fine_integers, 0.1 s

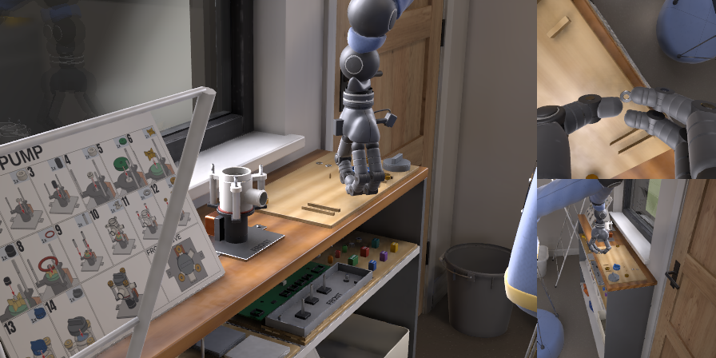R 553 -78 895, 0 0 -100, -81 58 0, 5, tips 0 -16 158, 15 14 161, -15 8 159. Camera -175 1274 1427, 54 -78 -32, -82 -57 0
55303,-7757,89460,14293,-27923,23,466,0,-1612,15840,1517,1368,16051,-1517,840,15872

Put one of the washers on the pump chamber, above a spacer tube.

55330,-7559,90427,14296,-27926,19,0,0,-1337,15708,1517,997,15871,-1517,810,15853
